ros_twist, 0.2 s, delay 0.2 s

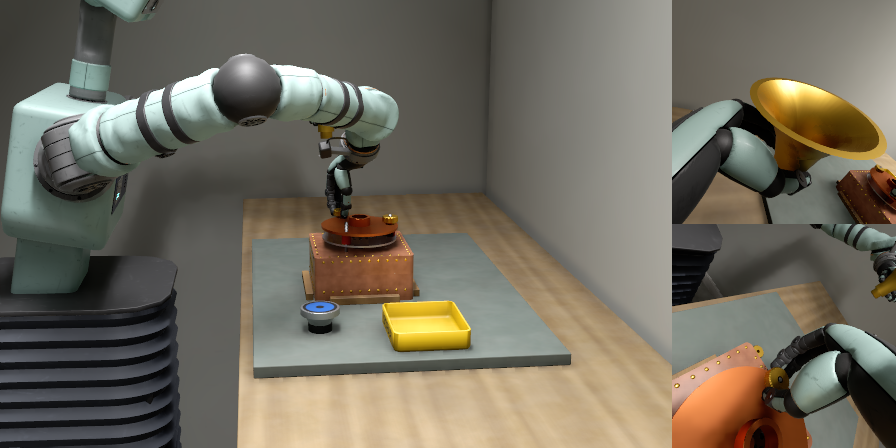R 494 -79 981, 1 -1 -100, -27 96 -1, 19, tips 13 26 103, 20 57 105, 5 58 105. L 499 303 1078, 0 -95 -31, -100 0 0, 28, tips 13 -18 105, 19 -58 105, 5 -59 105. Base. Camera 349 -1661 1363, 8 97 -25, 100 -9 -1

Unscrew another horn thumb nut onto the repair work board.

right_twist: {linear: {x: 0.002, y: 0.002, z: 0.001}, angular: {x: 0.01, y: 0.01, z: 2.20}}
right_gripper: {position: 0.004}
right_thumb: {thumb_x: 0.000, thumb_y: 0.000, thumb_z: 0.000}
right_index: {index_x: 0.000, index_y: 0.000, index_z: 0.000}
right_middle: {middle_x: 0.000, middle_y: 0.000, middle_z: 0.000}
left_twist: {linear: {x: 0.000, y: 0.000, z: 0.000}, angular: {x: 0.00, y: 0.00, z: 0.00}}
left_gripper: {position: 0.014}
left_thumb: {thumb_x: 0.000, thumb_y: 0.000, thumb_z: 0.000}
left_index: {index_x: 0.000, index_y: 0.000, index_z: 0.000}
left_middle: {middle_x: 0.000, middle_y: 0.000, middle_z: 0.000}
cmd_vel: {linear: {x: 0.000, y: 0.000}, angular: {z: 0.00}}
